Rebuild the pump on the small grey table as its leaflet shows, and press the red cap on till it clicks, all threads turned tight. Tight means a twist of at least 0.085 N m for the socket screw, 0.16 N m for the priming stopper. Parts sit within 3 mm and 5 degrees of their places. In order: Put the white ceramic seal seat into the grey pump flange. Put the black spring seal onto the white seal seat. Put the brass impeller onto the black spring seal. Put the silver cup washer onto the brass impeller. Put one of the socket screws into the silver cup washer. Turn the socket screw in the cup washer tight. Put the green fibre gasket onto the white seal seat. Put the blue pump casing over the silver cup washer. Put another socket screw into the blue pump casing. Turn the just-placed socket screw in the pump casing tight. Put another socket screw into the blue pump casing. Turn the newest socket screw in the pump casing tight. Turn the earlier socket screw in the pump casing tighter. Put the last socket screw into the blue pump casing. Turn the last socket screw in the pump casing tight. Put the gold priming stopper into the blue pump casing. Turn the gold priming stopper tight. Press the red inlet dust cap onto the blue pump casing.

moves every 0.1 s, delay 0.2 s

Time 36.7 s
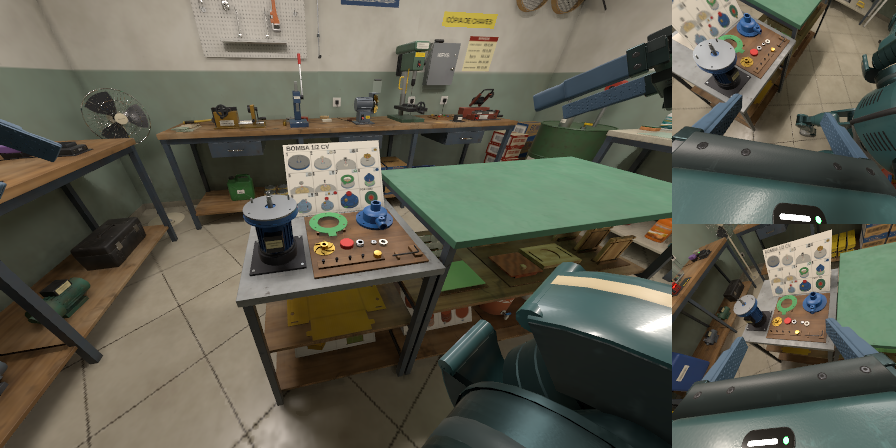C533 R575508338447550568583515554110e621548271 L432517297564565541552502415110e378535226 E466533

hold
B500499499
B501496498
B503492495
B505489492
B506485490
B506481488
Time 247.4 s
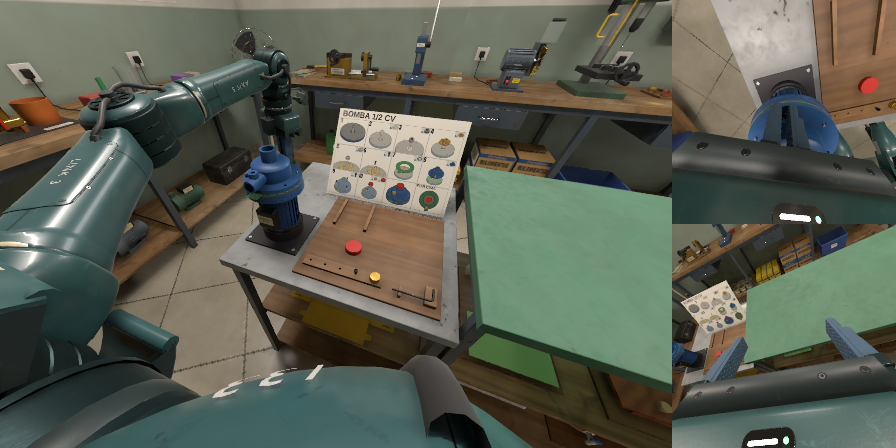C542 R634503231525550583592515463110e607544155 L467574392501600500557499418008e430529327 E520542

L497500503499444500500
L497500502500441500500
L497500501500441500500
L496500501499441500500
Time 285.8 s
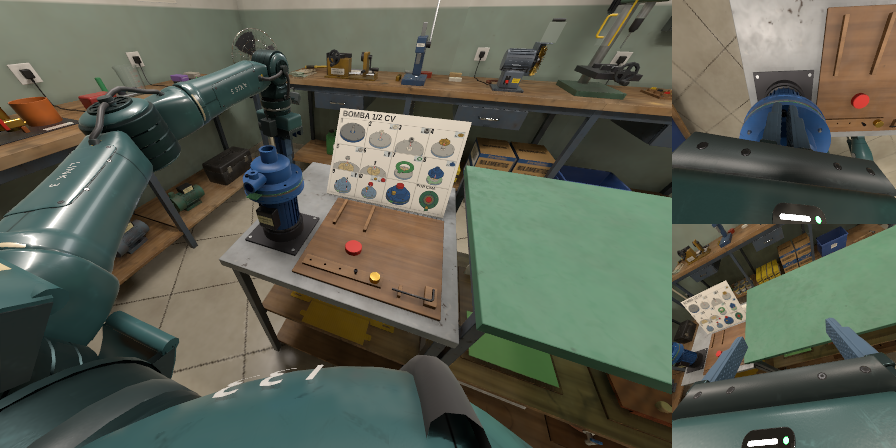C542 R634503231525550583592515463110e607544155 L466574392500600500571500430009e429530327 E520542

L501500499500521500500
hold
L500500500499501499500
hold
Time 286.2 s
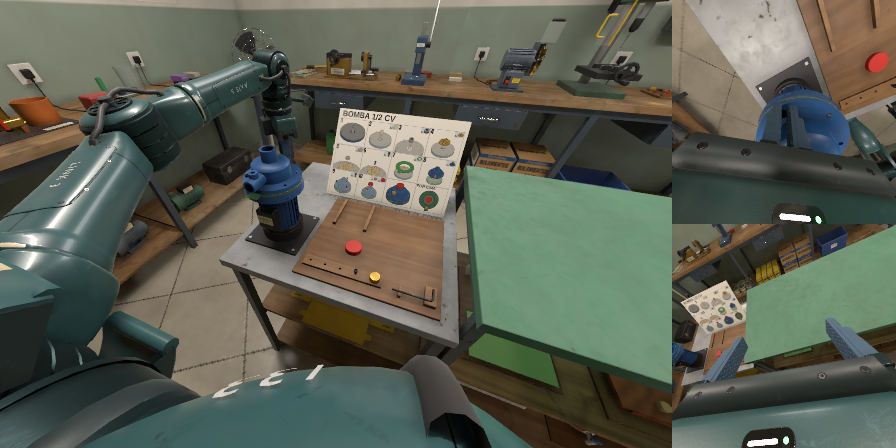C542 R634503231525550583592515463110e607544155 L466574392500600500546500411009e429530327 E520542

L500500500500500500500
hold
hold
L500500500500500500510
L500500500500500500505
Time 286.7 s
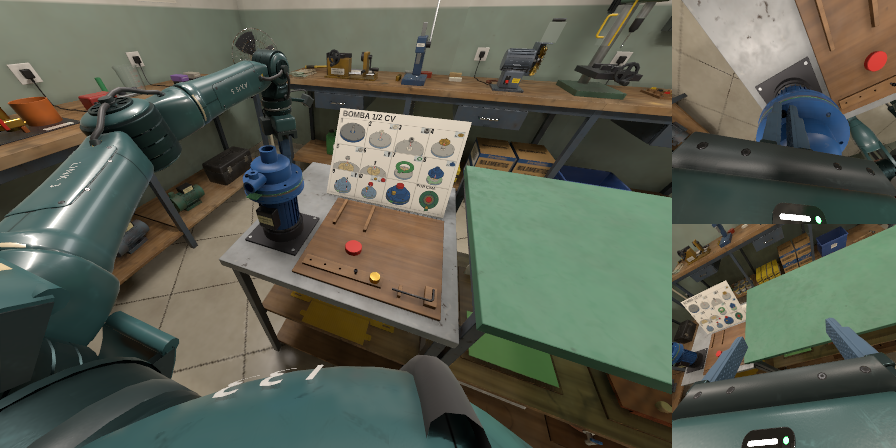C542 R634503231525550583592515463110e607544155 L466574392501600500545499411009e429530327 E520542

hold
L500500499
L500500499500496500500
L499500500500481500500
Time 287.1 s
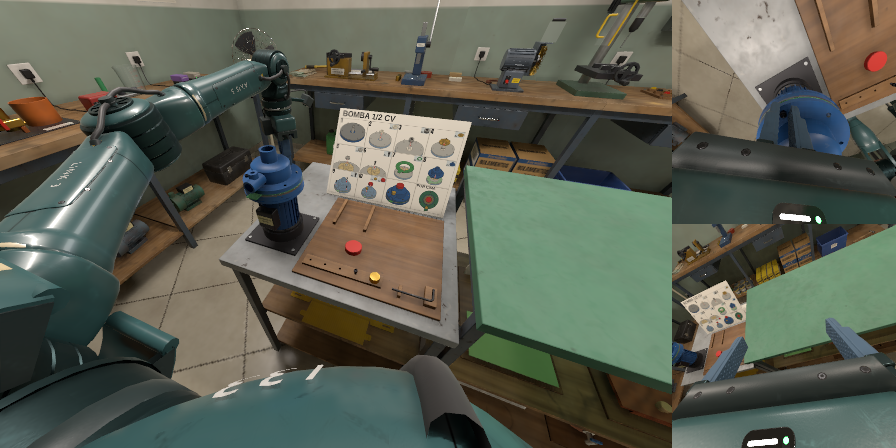C542 R634503231525550583592515463110e607544155 L466574392501600500545499411013e429530327 E520542

L499500501500465500500e500497500
L499500501500457500500
L499500501500455500500
L498500501500456500500
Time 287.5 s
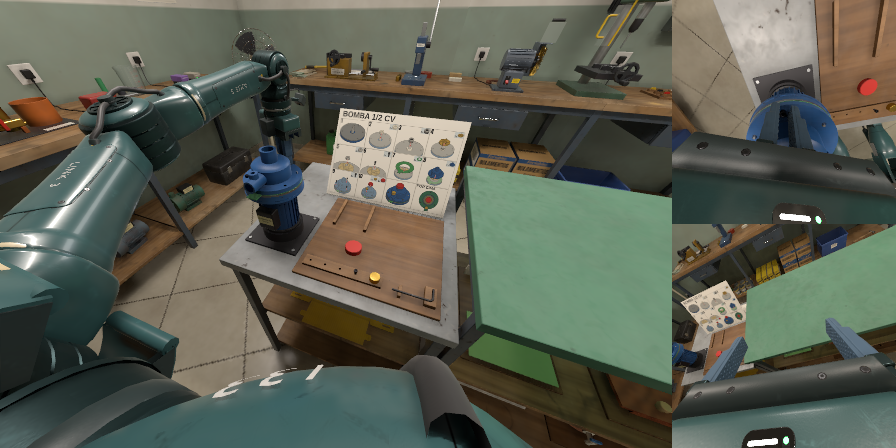C542 R635504231525550583592515463110e607544155 L466574392501600500580499440014e429530327 E520542

L498500501500455500500
L498500500499455500500
L499500500499458500486
L500500500500475500500
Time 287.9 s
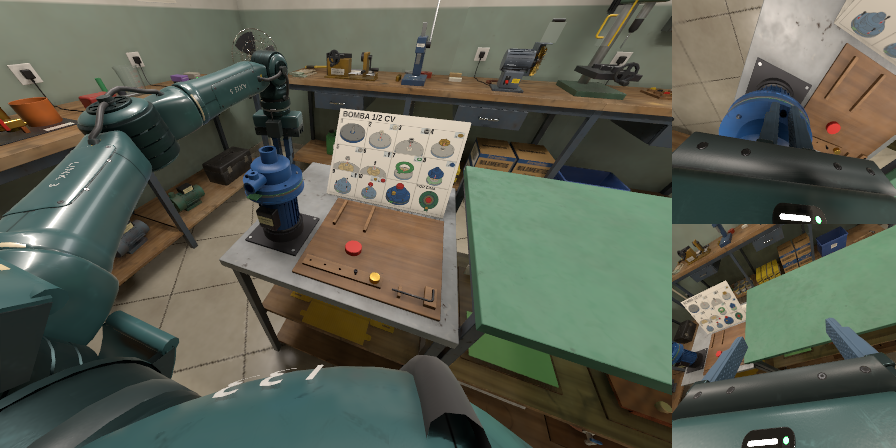C542 R634504231525550583592515463110e607544155 L465574393501600500600499504014e429530327 E520542

hold
L500500500500499500500
hold
hold
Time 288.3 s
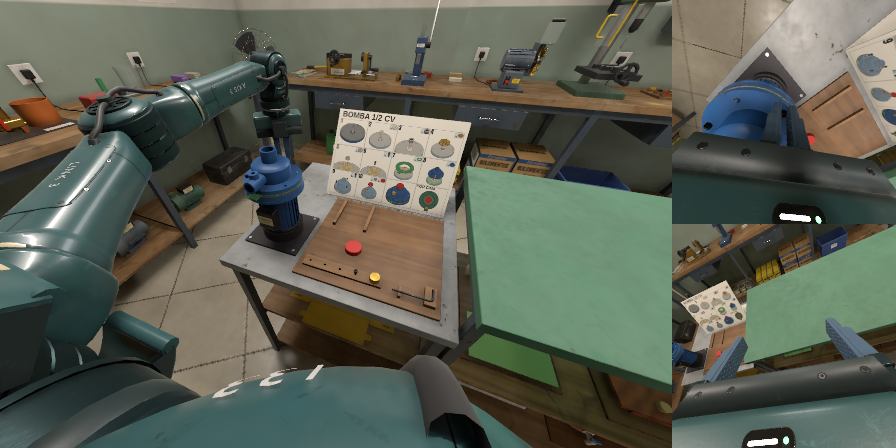C542 R635504231525550583592515463110e607544155 L465574393501600500597499526009e429530327 E520542

L501500500500515500500
L501500500500530500500
L501500500500536500500
L500500500500486500500
L499500500
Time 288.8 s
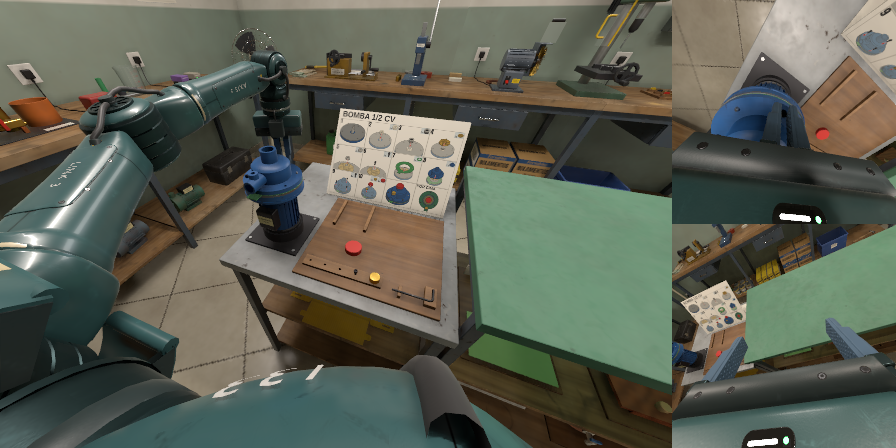C542 R634504231525550583592515463110e607544155 L465574393501600500599499490009e429530327 E520542

hold
hold
hold
L500500500500507500500
L501500500500513500500
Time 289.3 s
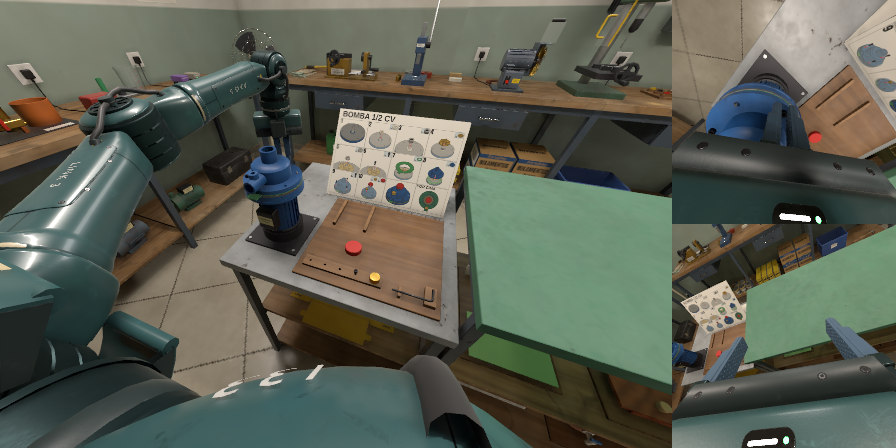C542 R634504231525550583592515463110e607544155 L465574393501600500599499516009e429530327 E520542

L501500500500515500500
L501500500500514500500
L500500500500509500500
hold
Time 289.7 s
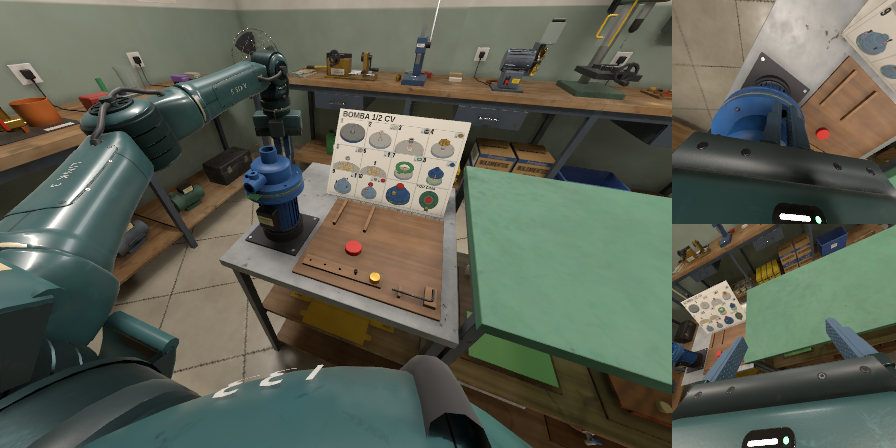C542 R634504231525550583592515463110e607544155 L465574393500600500600500498008e429530327 E520542

hold
L500500500500506499500
L501500500500512499500
L501500500500515500500
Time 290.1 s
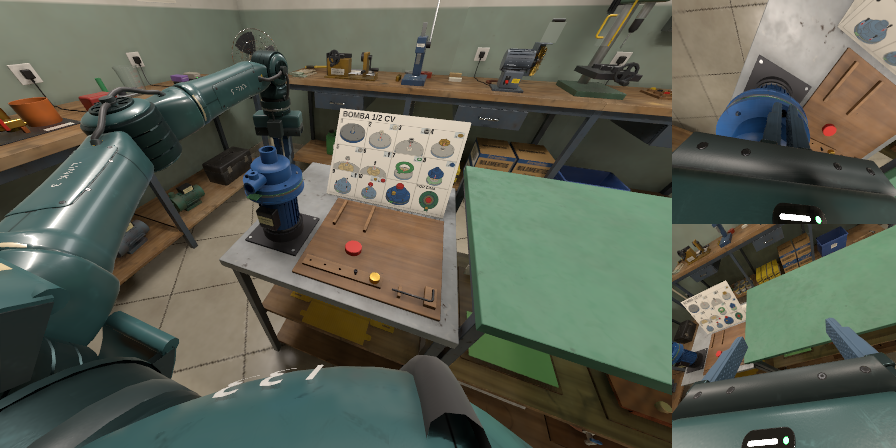C542 R634504231525550583592515463110e607544155 L465574393500600500600499492008e429530327 E520542

L501500500501514500500
L500500500501508500500
L500500500500503500500
hold
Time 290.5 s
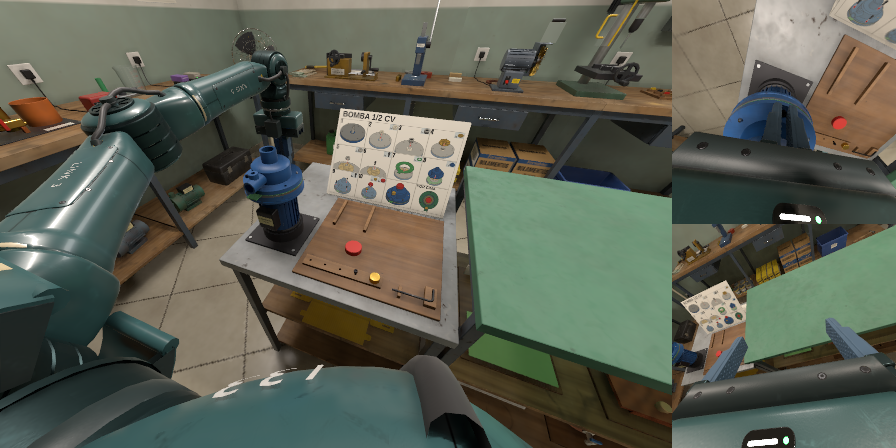C542 R634504231525550583592515463110e607544155 L465574393501600500596499472008e429530327 E520542

hold
L500500500500506500500
L501500500500513500500
L501500500500515500500
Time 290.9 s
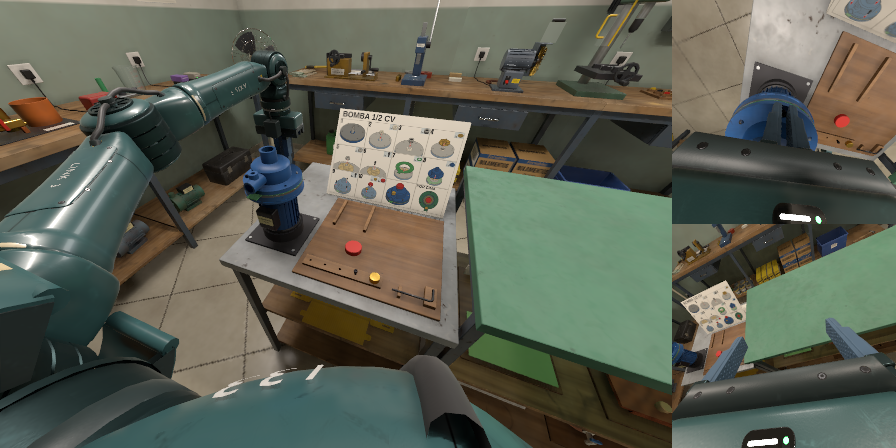C542 R634504231525550583592515463110e607544155 L465574393501600500595499470008e429530327 E520542

L501500500500514500500
L500500500500509500500
hold
hold
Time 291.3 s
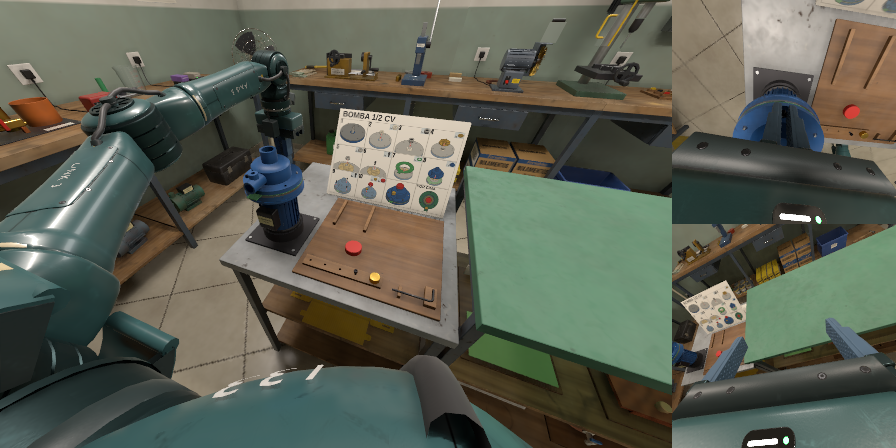C542 R634504231525550583592515463110e607544155 L466574393501600500588499453009e429530327 E520542

L500500499500506500500
L500500499500512500500
L501500499500515500500
L501500500500514500500
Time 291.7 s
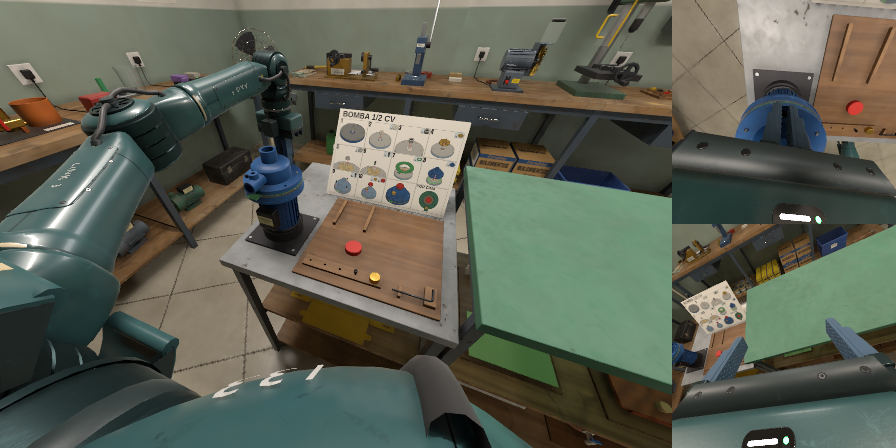C542 R634504231525550583592515463110e607544155 L466574393501600500585499447009e429530327 E520542

L500500500500509500500
L500500500
hold
hold
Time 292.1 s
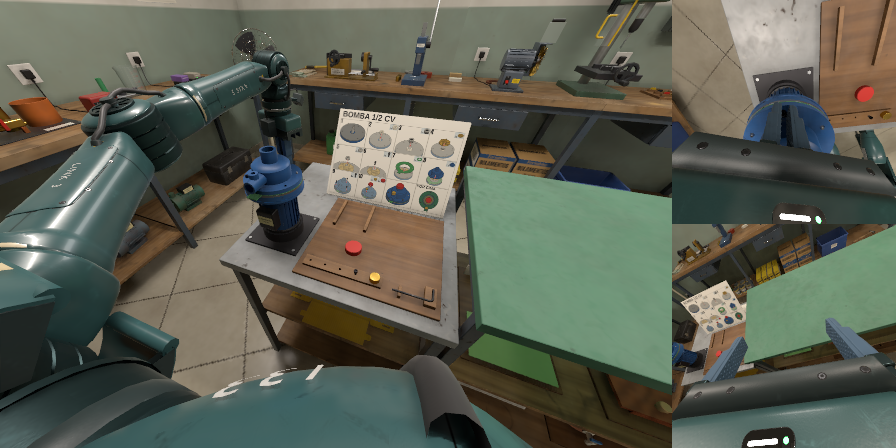C542 R634504231525550583592515463110e607544155 L466574392501600500573500432009e429530327 E520542

L500500500500506500500
L501500500500513500500
L501500499500515500500
L500500499500514500500
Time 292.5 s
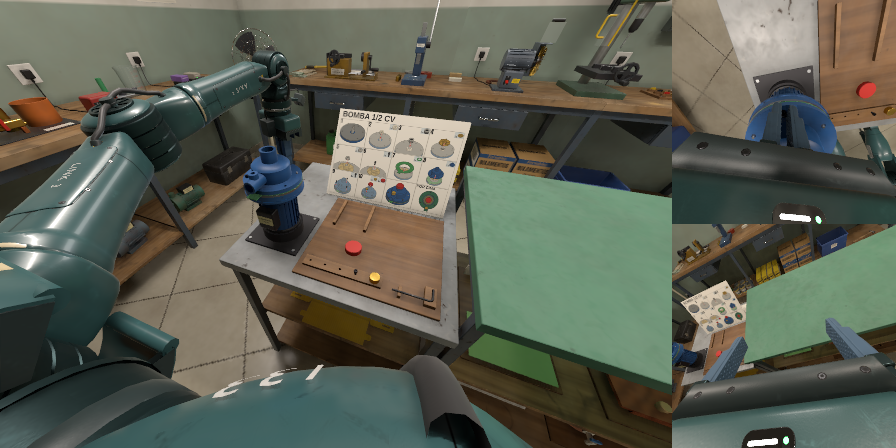C542 R634504231525550583592515463110e607544155 L466574392501600500567500425009e429530327 E520542

L500500499500509500500
hold
hold
L500500500500505500500
